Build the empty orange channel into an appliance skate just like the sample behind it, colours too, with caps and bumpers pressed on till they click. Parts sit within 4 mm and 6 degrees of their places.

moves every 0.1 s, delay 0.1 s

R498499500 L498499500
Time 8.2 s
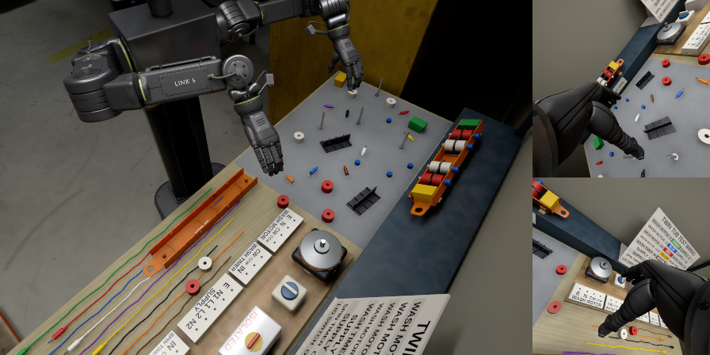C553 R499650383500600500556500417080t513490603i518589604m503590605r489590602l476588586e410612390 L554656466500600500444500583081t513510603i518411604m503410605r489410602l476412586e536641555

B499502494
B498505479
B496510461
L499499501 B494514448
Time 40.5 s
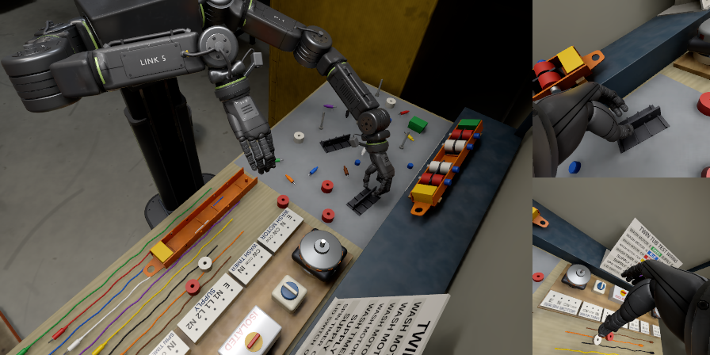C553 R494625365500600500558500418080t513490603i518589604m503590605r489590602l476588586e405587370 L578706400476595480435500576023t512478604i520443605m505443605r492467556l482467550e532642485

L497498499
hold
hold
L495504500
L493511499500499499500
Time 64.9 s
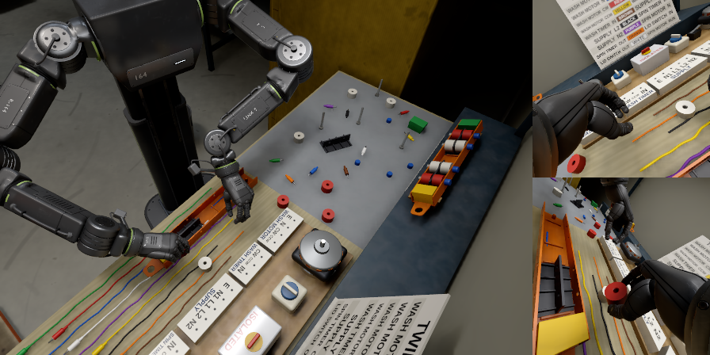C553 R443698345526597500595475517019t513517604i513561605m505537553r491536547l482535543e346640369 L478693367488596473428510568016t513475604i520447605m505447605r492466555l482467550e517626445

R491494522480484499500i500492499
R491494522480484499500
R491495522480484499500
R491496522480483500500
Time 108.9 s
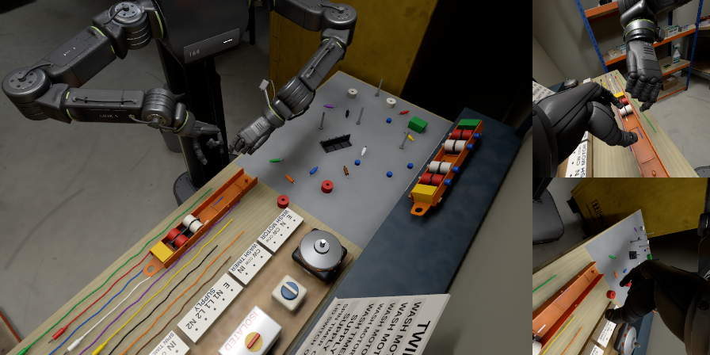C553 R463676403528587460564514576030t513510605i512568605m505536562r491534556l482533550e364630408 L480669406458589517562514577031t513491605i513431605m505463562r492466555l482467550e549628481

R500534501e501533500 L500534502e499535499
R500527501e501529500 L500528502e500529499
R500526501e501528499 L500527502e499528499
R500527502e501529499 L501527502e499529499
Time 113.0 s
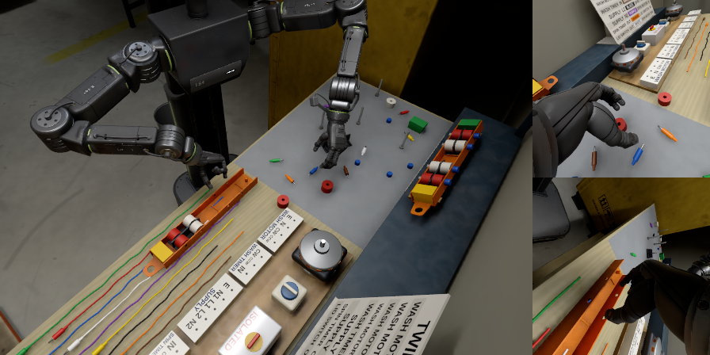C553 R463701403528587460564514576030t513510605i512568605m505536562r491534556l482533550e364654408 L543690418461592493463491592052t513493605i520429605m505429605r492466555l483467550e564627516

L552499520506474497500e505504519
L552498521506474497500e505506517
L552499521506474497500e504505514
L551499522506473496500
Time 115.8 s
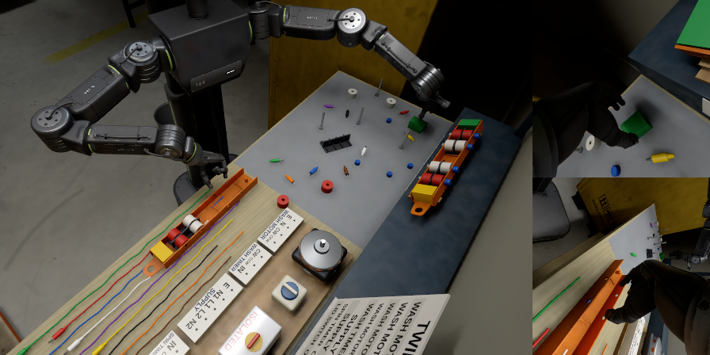C553 R463701403528587460564514576030t513510605i512568605m505536562r491534556l482533550e364654408 L638702479500600499430499428052t513493605i520429605m505429605r492466555l483467550e566642512

hold
hold
hold
hold
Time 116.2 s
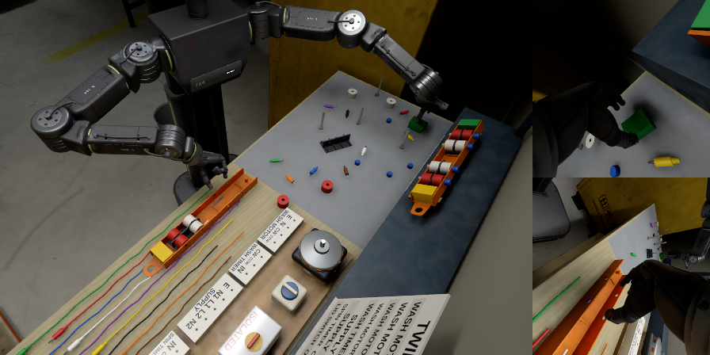C553 R463701403528587460564514576030t513510605i512568605m505536562r491534556l482533550e364654408 L638703480500600500432500427052t513493605i520429605m505429605r492466555l483467550e566643512

hold
L497499501
hold
L497499501
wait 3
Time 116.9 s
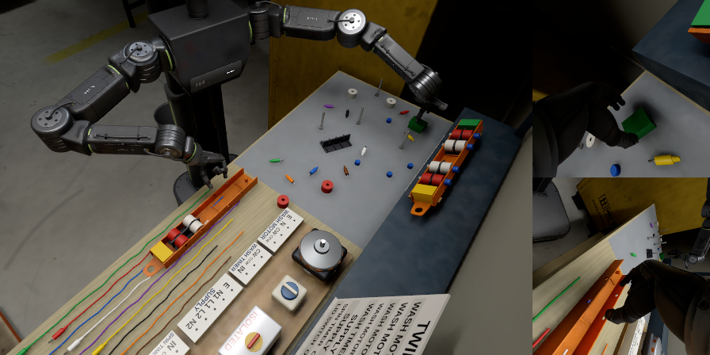C553 R463701403528587460564514576030t513510605i512568605m505536562r491534556l482533550e364654408 L638703480500600500432500427052t513493605i520429605m505429605r492466555l483467550e566642513

L499507501
L499515501499499500500
L498522501
L499525500t500497500i500503500m500503500
L498523500t500495500i500505500m500505500
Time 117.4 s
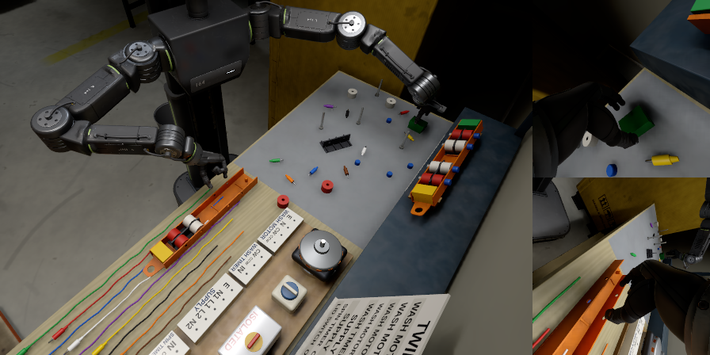C553 R463701403528587460564514576030t513510605i512568605m505536562r491534556l482533550e364654408 L637708480500600500432500426052t513493605i520429605m505429605r492466555l483467550e566646512

L499519501i500505500m500505500
L499512501t500496500i500505500m500505500
Lt500496500i500505500m500505500
Lt500496500i500505500m500505500
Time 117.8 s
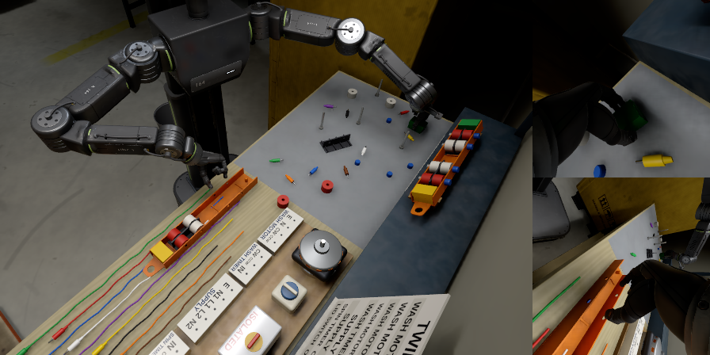C553 R463701403528587460564514576030t513510605i512568605m505536562r491534556l482533550e364654408 L638714480500600500433499426041t513488605i520435605m505435605r492466555l483467550e565649510

Lt500496500i500505500m500505500
Lt500496500i500505500m500505500
Lt500501500i500502500m501500500
Lt501489498i499504499m500504498r500500499l500500499
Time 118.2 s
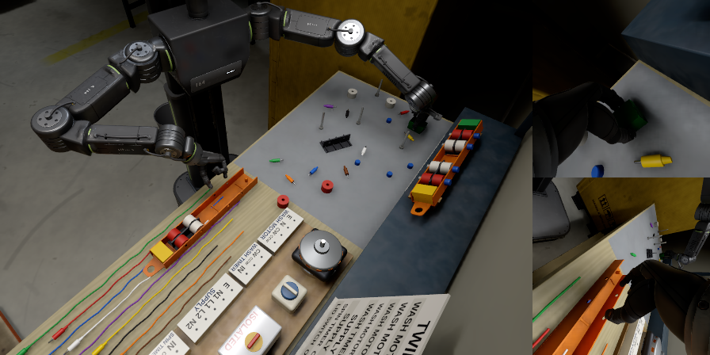C553 R463701403528587460564514576030t513510605i512568605m505536562r491534556l482533550e364654408 L638714480500600500433499426034t513486605i520440605m505440606r492466555l483467550e565649510

Lt502477494i499509498m500509496r500500497l500500498
Lt503469490i498513496m499514495
Li499514496l500500498
L498497501i498516496m499515495r500500498l501500498
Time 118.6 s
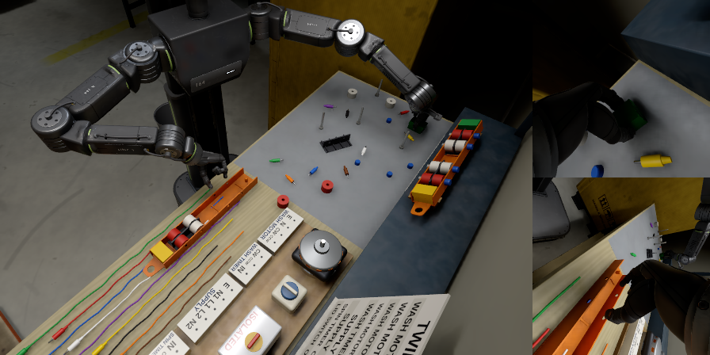C553 R463701403528587460564514576030t513510605i512568605m505536562r491534556l482533550e364654408 L638714479500600500433499426031t513483604i520440605m505440605r492466553l482467548e565649510

Re502500499 L496490501500502500500t502471490r500500498e501489504
L493481499500505500500r500500498l500500498
L483477495500511500500
L472477491500517500500r500500498l500500498
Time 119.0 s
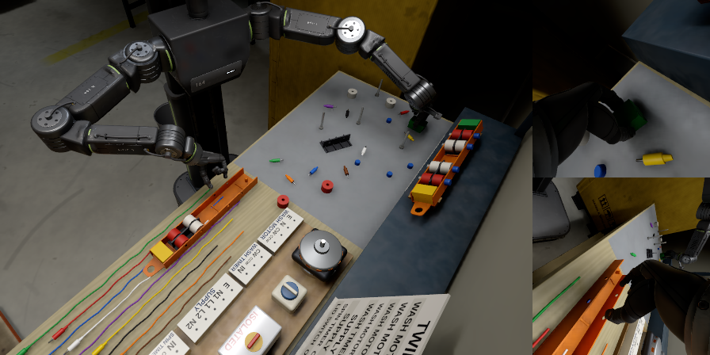C553 R463701403528587460564514576030t513510605i512568605m505536562r491534556l482533550e364654408 L637711479500600500430500428030t513483604i519440605m504440605r492466551l483467546e566644514

L462480487500522500500
L456483484500525500500
L453485482499526500500r499499498l500499499e501479530
L452487481499527500500e500483526
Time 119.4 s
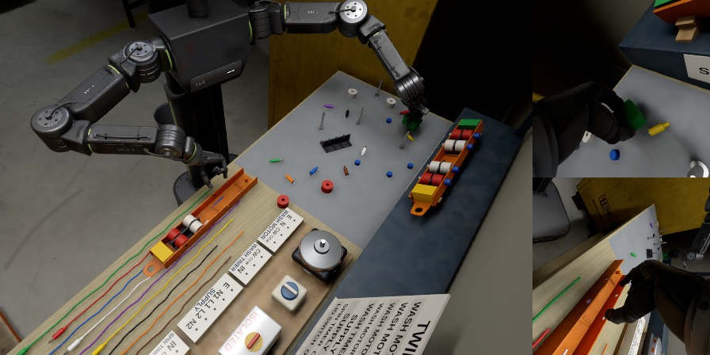C553 R463701403528587460564514576030t513510605i512568605m505536562r491534556l482533550e364654408 L626705475501600500416501446030t513483604i519440605m504440605r492466549l482467544e567635525

L452489481500527501500e499487522
L452490481500527501500e499490517
L452491481500527501500e498490515
L452492482500527501500
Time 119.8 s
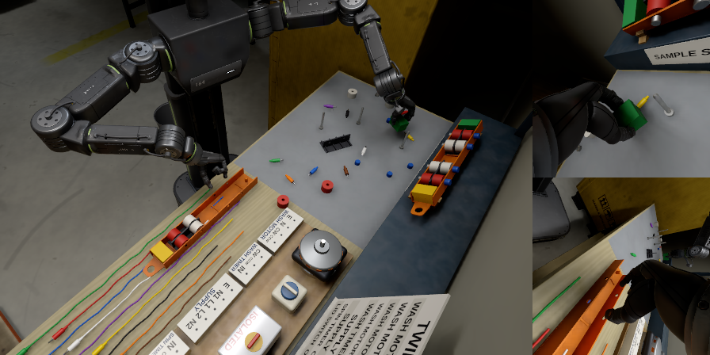C553 R463701403528587460564514576030t513510605i512568605m505536562r491534556l482533550e364654408 L611702469501600500404501472030t513483604i519440605m504440605r491465548l482466544e567631532

L451492482500527501500t501471491r500499499l500499499
L451492481500527501500
L451493481500527500500
L452493480500527500500
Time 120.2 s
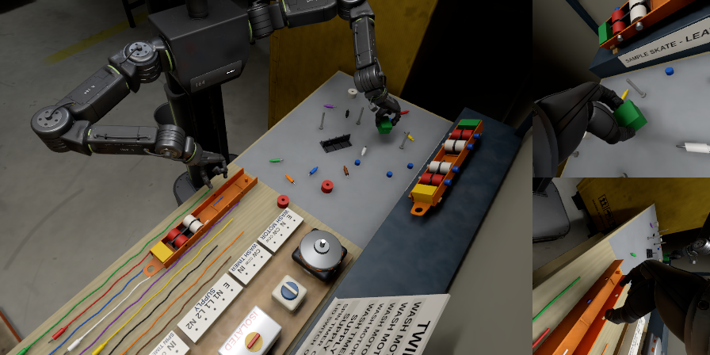C553 R463701403528587460564514576030t513510605i512568605m505536562r491534556l482533550e364654408 L596700463500600500400500501030t512483604i519440605m504440605r491465547l482465543e567630535

L452494481500527501500e499495500
L452494481500527501500e500498499
L451494481499527501500e501503500
L451495481499527501500e500502495
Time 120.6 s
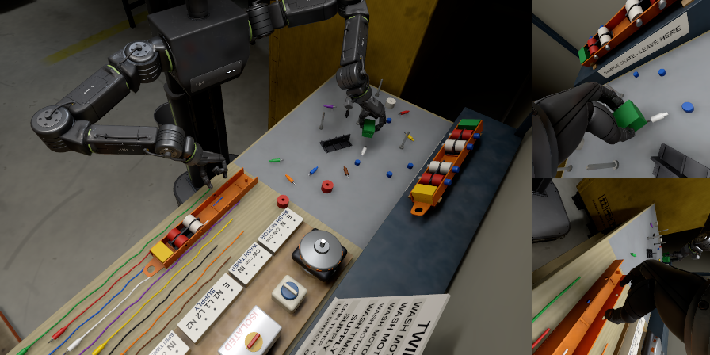C553 R463701403528587460564514576030t513510605i512568605m505536562r491534556l482533550e364654408 L581698456500600500405500530030t512483604i519441605m504441605r491464547l482465543e567629536

L452495481499527501500
L452495481500527500500
L452495481500527500500e501503490
L452495481500527500500e501504487
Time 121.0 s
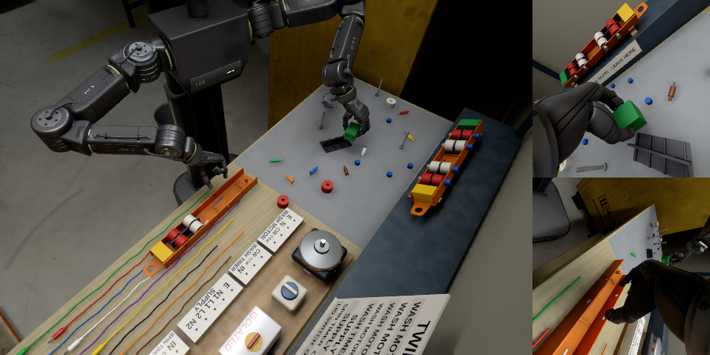C553 R463701403528587460564514576030t513510605i512568605m505536562r491534556l482533550e364654408 L567697450500600500417501556030t512483604i519441605m504441605r491464547l482465543e567629533

L452496481500527501500
L452496481500527501500
L451497481500527501500
L451497481499527500500
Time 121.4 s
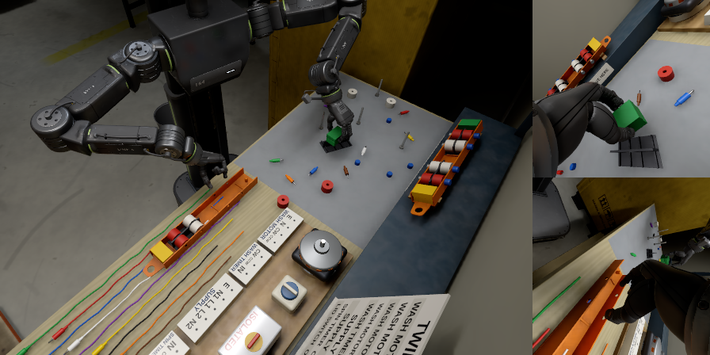C553 R463701403528587460564514576030t513510605i512568605m505536562r491534556l482533550e364654408 L552695444500600500436500577030t512483604i519441605m504441605r491464547l482465543e567629528

L451497480499527500500e496494476
L452497481499527500500e494493474
L452497481500527501500e493492472
L451498481500527501500e492494470
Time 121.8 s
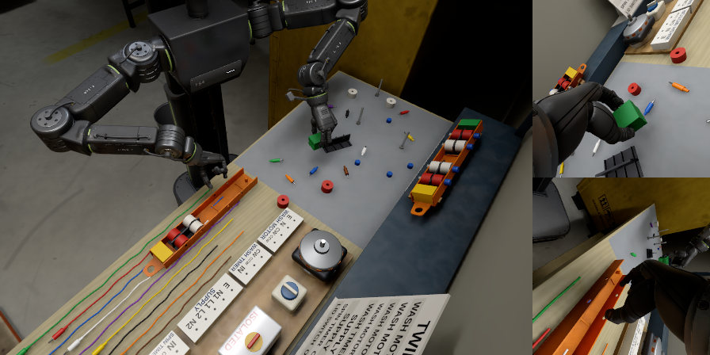C553 R463701403528587460564514576030t513510605i512568605m505536562r491534556l482533550e364654408 L537695438501600499461501592030t512483604i519441605m504441605r491464547l482465543e565627521

L451498481500527501500e491495469
L451499481499527501500e490494469
L452499481499527501500e489496468
L452499480499527501500
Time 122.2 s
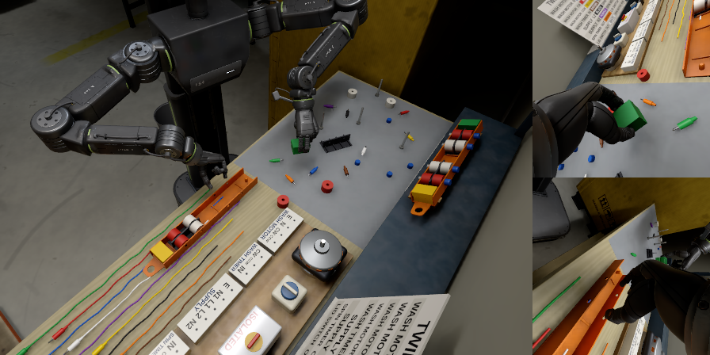C553 R463701403528587460564514576030t513510605i512568605m505536562r491534556l482533550e364654408 L522694432500600500489500599030t512483604i519441605m504441605r491464547l482465543e562625511

L452499480500527500500
L452500480500527500500
L451501481500527500500
L451502481499527501500e480499464
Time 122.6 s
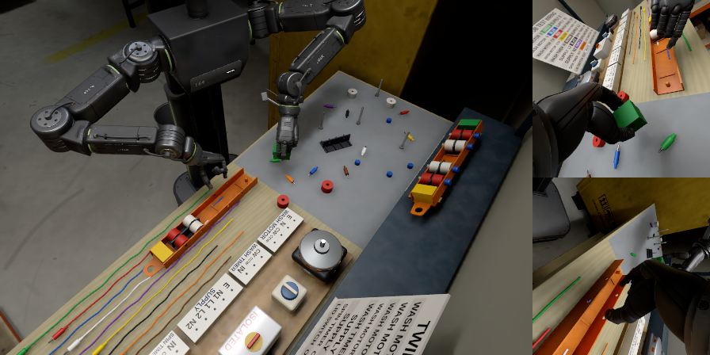C553 R463701403528587460564514576030t513510605i512568605m505536562r491534556l482533550e364654408 L507694425501600500518500598030t512483604i519441605m504441605r491464547l482465543e557624500

L452503481499527501500
L452505481499527501500
L454508482499526501500
L458512483499525501500
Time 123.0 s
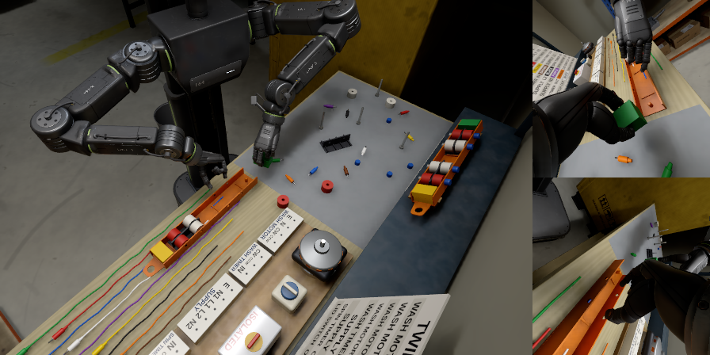C553 R463701403528587460564514576030t513510605i512568605m505536562r491534556l482533550e364654408 L492696419501600500545499589030t512483604i519441605m504441605r491464547l482465543e551625489

L469518487499519501500
L481522493499512501500e489518481
L491518497
hold
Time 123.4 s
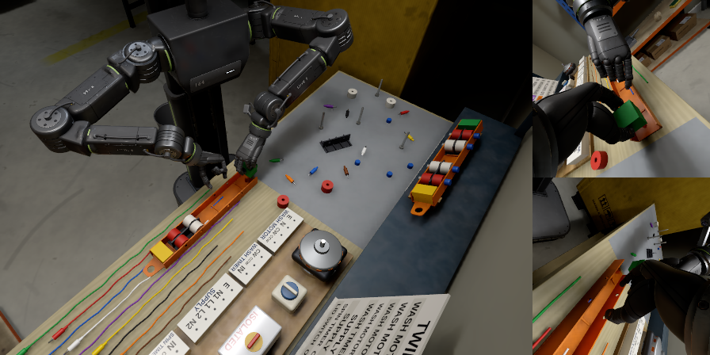C553 R463701403528587460564514576030t513510605i512568605m505536562r491534556l482533550e364654408 L483701415500600500562500578030t512483604i519441605m504441605r491464547l482465543e547630482

hold
hold
hold
hold
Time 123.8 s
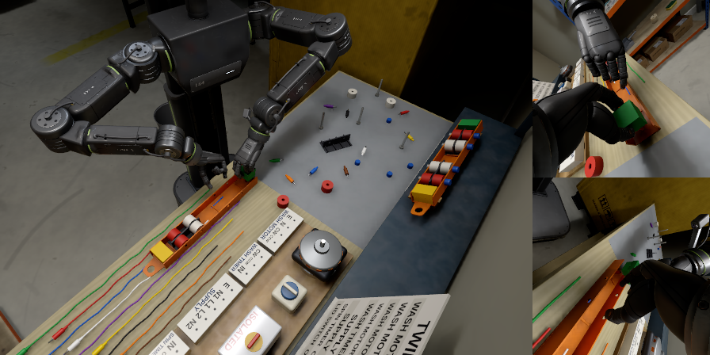C553 R463701403528587460564514576030t513510605i512568605m505536562r491534556l482533550e364654408 L482703415500600499563501578030t512483604i519441605m504441605r491464547l482465543e546630482

hold
hold
L501499502
L502499502
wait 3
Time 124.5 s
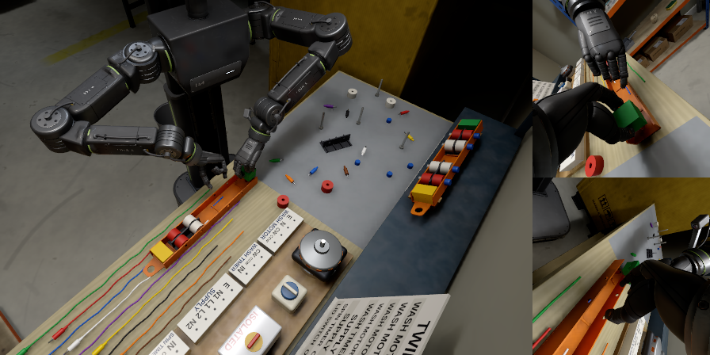C553 R463701403528587460564514576030t513510605i512568605m505536562r491534556l482533550e364654408 L483703415500600499563501578030t512483604i519441605m504441605r491464547l482465543e547631482

Lt503470490i500515496m500514496r500499500
hold
hold
L499502503501501501500
L499505504502501503500
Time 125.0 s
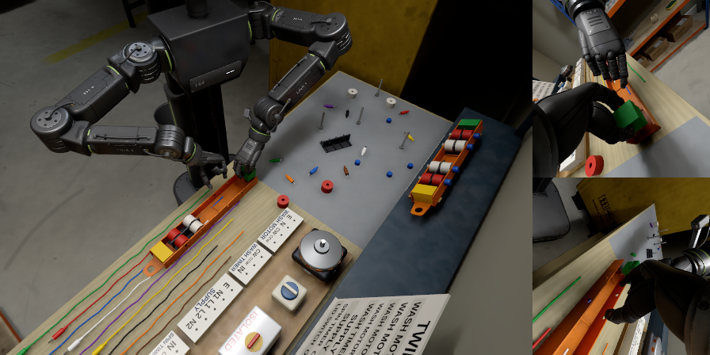C553 R463701403528587460564514576030t513510605i512568605m505536562r491534556l482533550e364654408 L483703415500600499563501578030t512483604i521441605m505440606r491464547l482465543e547631482

L499510503502501503500
L500513503
L500515502
L500515502
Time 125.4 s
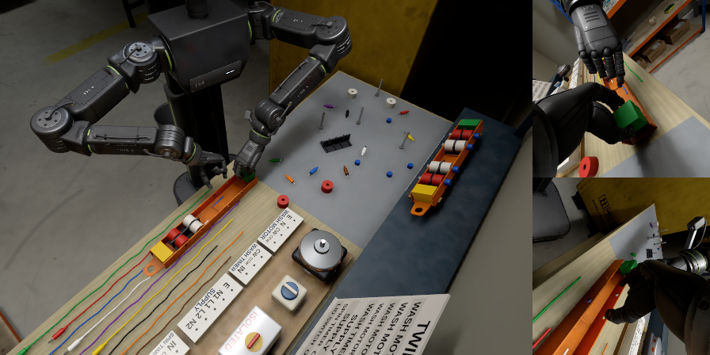C553 R463701403528587460564514576030t513510605i512568605m505536562r491534556l482533550e364654408 L483706416497600501564501577030t511483604i521441605m505440606r491464547l482465543e547634482

L499516502t505470490m500515494
L499517503
L499515503
L499517503
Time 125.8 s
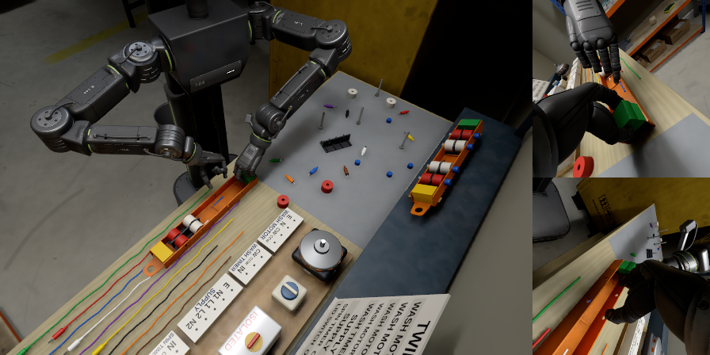C553 R463701403528587460564514576030t513510605i512568605m505536562r491534556l482533550e364654408 L483709416497600501564501577030t511483604i521442605m505440605r491464547l482465543e547636481

L500515502
L500515502
L500514502e497504496
L500515502e497504496
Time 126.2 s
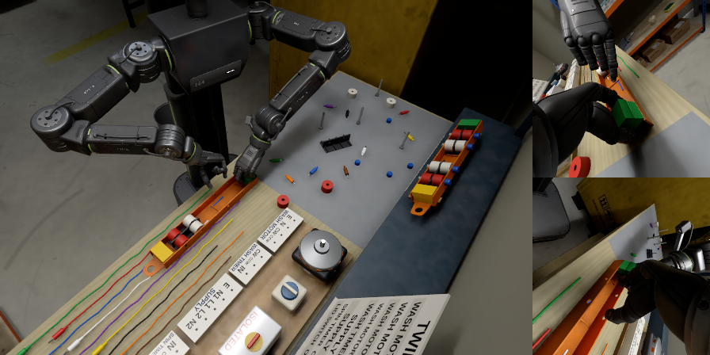C553 R463701403528587460564514576030t513510605i512568605m505536562r491534556l482533550e364654408 L482711416497600501564502577028t512483604i521443605m506442604r491464547l482465543e547637481

Le498505497
hold
L500509502
L500506502
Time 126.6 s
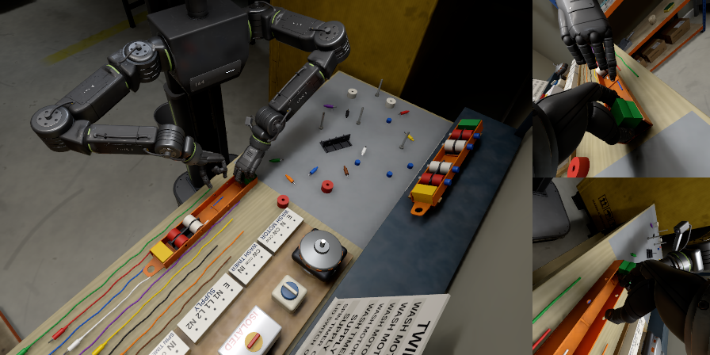C553 R463701403528587460564514576030t513510605i512568605m505536562r491534556l482533550e365655408 L482711416497600501564502577028t512483604i521443605m506443604r491464547l482465543e547636480

L500503502
L500501502
L500501502
L500501502
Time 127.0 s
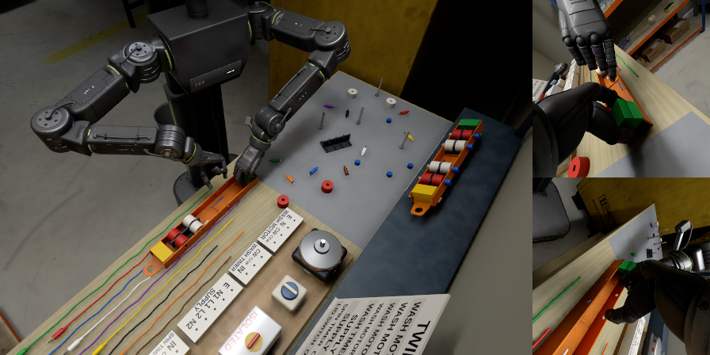C553 R463701403528587460564514576030t513510605i512568605m505536562r491534556l482533550e364655408 L482711416497600501564501577028t512483604i521443605m506442604r491464547l482465543e547636480

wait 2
R492494496 L500498502497500497500
R484489490 L499494503495500493500
R474483483 L498492503492500489500
R470481481 L498490503489500487500
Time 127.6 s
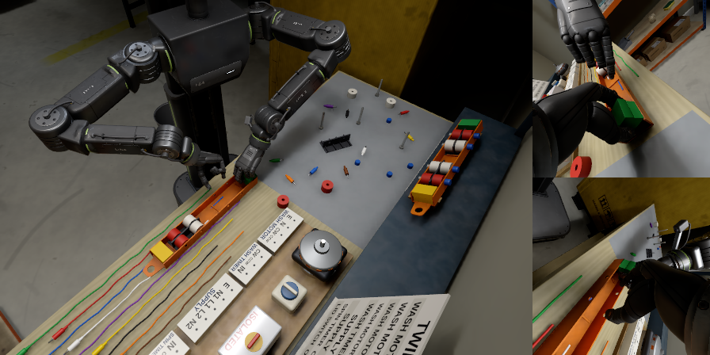C553 R460699401528587460564514576030t513510605i512568605m505536562r491534556l482533550e361653410 L482710416501600498564501577028t512483604i521442605m506442605r491464547l482465543e546634480

R472482482 L498491504487500485500
R478485486 L498493503486500484500t502471491i497513496
R487490491 L498494503486500484500
L498495502487500485500
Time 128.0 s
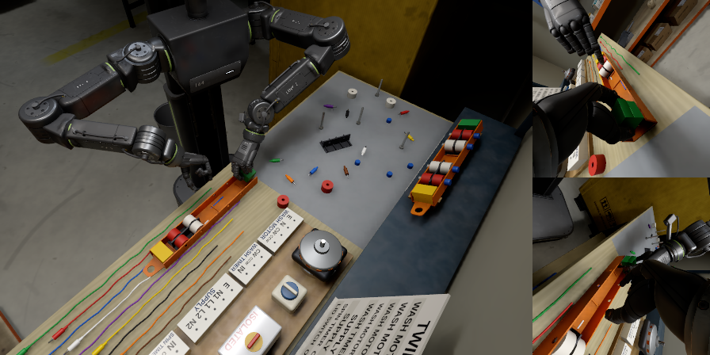C553 R452694395528587460564514576030t513510605i512568605m505536562r491534556l482533550e356651415 L482708416517597486564500577028t512483604i520442605m506442605r491464547l482465543e545633480

L498495502489500487500
R499499501 L498496502491500490500
L499498502494500494500
hold
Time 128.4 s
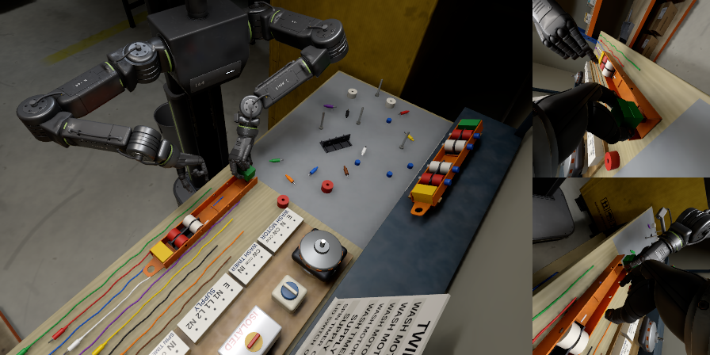C553 R450693394528587460564514576030t513510605i512568605m505536562r491534556l482533550e355651415 L482706416530592474564501577028t512483604i520442605m506442605r491464547l482465543e544634478

hold
hold
hold
hold
L500499502
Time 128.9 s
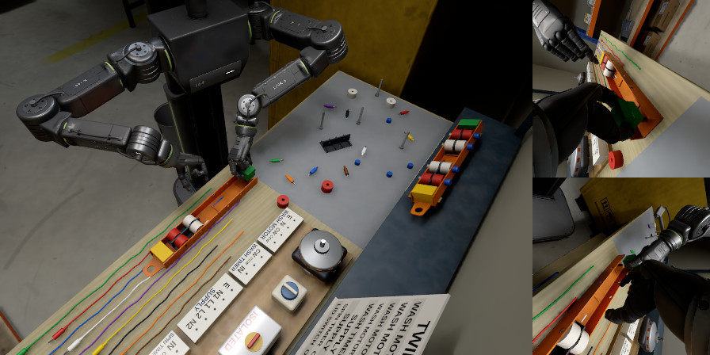C553 R450693394528587460564514576030t513510605i512568605m505536562r491534556l482533550e355651415 L482706416531591473564501577028t512483604i520442605m506442605r491464547l482465543e544634478

Lt503471490m499514494
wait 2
L500500501
L501500501499500501500e500499500
L501502501
